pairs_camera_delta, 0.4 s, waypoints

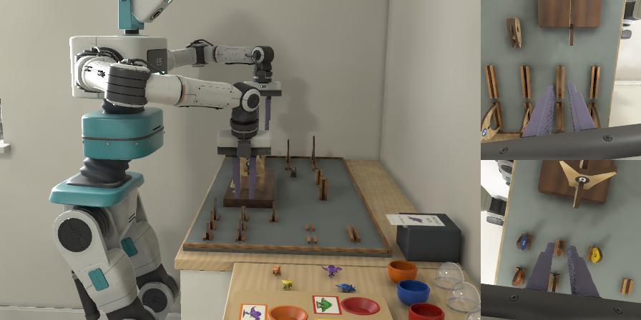R 11 84 1475, 0 90 44, 100 1 -3, 24. L 76 -110 2052, -1 98 20, -100 1 -8, 24. Base. Camera 466, 1 -98 -20

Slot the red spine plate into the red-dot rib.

R: position x=+0 y=+12 z=+1 rotation rx=+0.5 ry=+2.0 rz=+0.4 | L: position x=+4 y=+20 z=+31 rotation rx=+0.1 ry=+8.2 rz=+1.7 | base forward=+0 left=+0 turn_left=+0.0
